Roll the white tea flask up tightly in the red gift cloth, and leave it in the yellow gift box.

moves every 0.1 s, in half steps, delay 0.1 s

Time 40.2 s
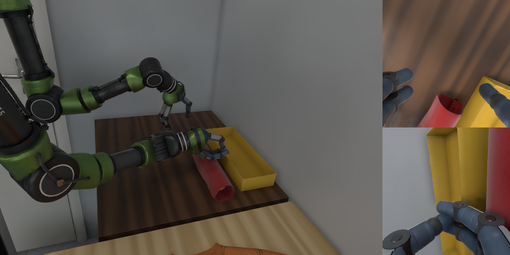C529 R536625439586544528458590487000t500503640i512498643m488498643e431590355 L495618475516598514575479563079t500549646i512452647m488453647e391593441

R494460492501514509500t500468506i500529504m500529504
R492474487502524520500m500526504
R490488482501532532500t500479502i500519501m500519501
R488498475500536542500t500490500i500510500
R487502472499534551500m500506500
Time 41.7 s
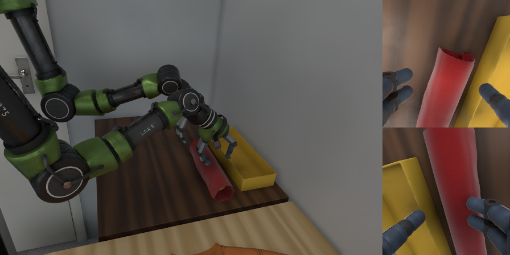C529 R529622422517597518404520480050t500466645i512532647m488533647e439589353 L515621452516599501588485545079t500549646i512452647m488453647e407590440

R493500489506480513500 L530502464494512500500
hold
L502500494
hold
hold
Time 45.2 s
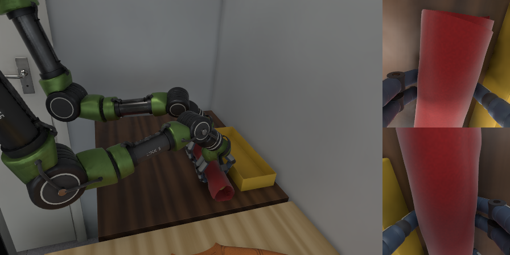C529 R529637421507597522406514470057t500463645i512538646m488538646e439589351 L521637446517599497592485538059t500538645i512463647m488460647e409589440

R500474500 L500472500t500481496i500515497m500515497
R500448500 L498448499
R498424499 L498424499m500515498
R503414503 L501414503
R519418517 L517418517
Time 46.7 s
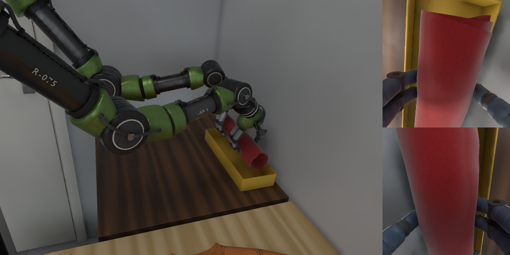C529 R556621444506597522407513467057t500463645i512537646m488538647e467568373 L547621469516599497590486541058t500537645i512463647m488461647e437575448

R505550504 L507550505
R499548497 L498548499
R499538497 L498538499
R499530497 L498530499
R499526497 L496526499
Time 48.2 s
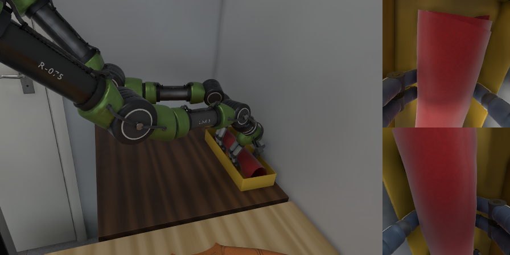C529 R557636445507597522407514467057t500463645i512537646m488538646e469565375 L548636469517599498590486541058t500537645i512463647m488461647e438575449

hold
hold
hold
hold
R498498499t500515497i500487498m500486498 Lt500484497i500513498m500513498
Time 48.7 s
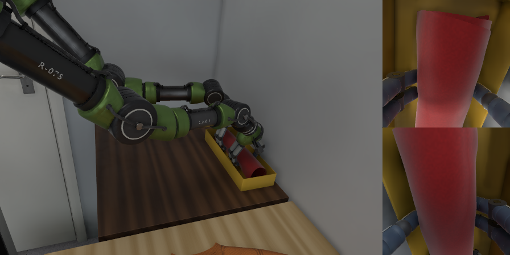C529 R557635445507597522407514467057t500463645i512538646m488538646e469565375 L548636469516599498590486541058t500537645i512463646m488461647e438575449

Rt500506499i500495499m500494499 Lt500494499i500505499m500506499
Rt500496500i500503500m500502500 Lt500503501i500497500m500499500
Rt500493500i500505500m500504500 Lt500506501i500494500m500497500
Rt500493500i500505500m500505500 Lt500507501i500494500m500496500
Rt500493500 Lt500505500
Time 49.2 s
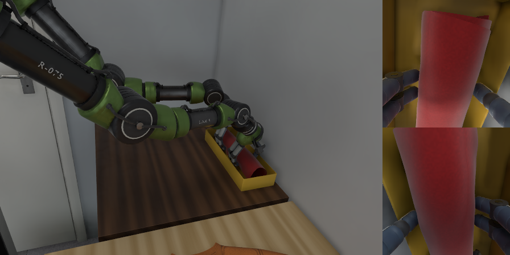C529 R557636445507597522407514467065t500459645i512541646m488541646e470565375 L548635469516599498590486541065t500542646i512460647m488459647e438575449

Rt500494501m500502500 Lt500502500
R499496497t500494501
R499488497 L498490499i500496500
R499476497 L499474497
R499460497t500495500 L499458497i500496500
R497448497 L497446497
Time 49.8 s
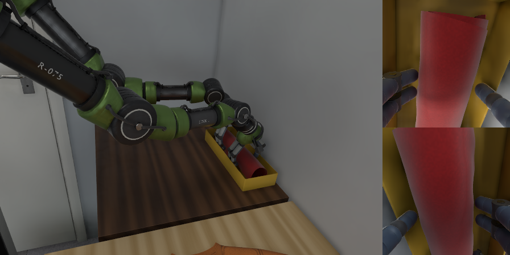C529 R558633445507597522407514467070t500455646i512542646m488543646e469566374 L548633469516599498590486541069t500544646i512457647m488457647e438575449

R495434496t500498499 L496434499i500501500
R495418496t500503499 L494418500500498500500i500501500
R480416485t500504500 L474416502501496498500
R456424468498502499500 L446424502499490497500
R431444448497502497500 L416444503499486497500
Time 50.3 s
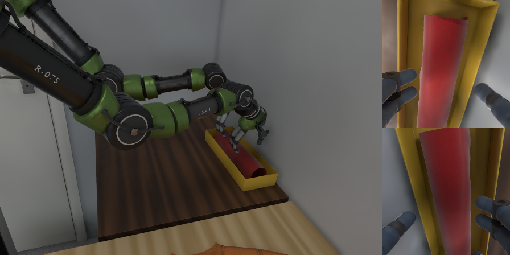C529 R556618443507597522407514467070t500455645i512543646m488543646e465570371 L546618470517598498589485542069t500544646i512457647m488457647e434577448

R416458437496504494500 L395458503498482495500
R410472430495504496500 L386472505498482495500
R412478431495504496500 L389478503496482494500
R425482442 L406482503497484497500
R444488455496502499500 L429488503499488497500
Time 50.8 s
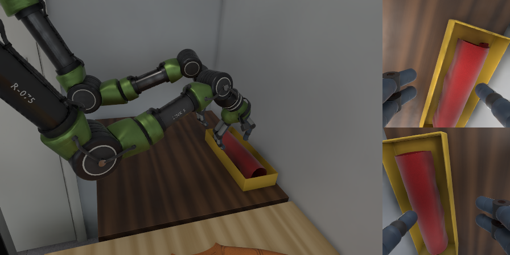C529 R538609429512597520406517469069t500456646i512543646m488543646e449583360 L524609470522598498582482554069t500544646i512457647m488457647e415587446

R465492473498502499500 L457492502498492499500
L478498501
R493498495
hold
L498498499
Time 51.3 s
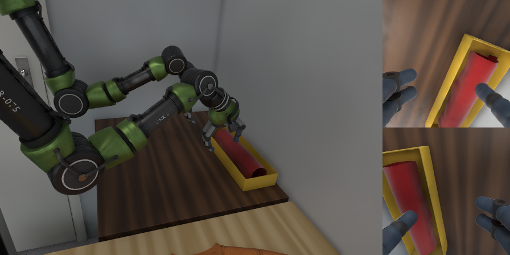C529 R532608425512597519406518470069t500456646i512543646m488543646e445585358 L516608471523597498579482558069t500544646i512457647m488457647e411589445

hold
hold
hold
hold
hold
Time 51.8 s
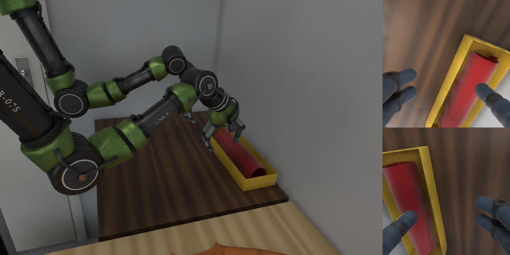C529 R532608425512597519406517470069t500456646i512543646m488543646e445585358 L516608471523597498580483558069t500544646i512457647m488457647e411589445

hold
hold
hold
hold
hold
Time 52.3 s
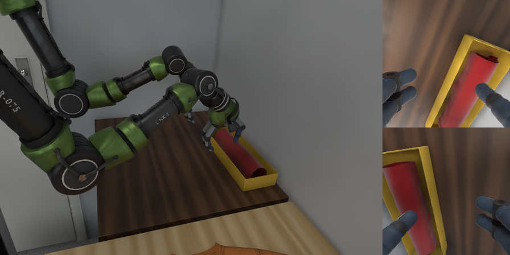C529 R532608425512598519406517470069t500456646i512543646m488543646e445585358 L516608471523597498580483558069t500544646i512457647m488457647e411589445

done
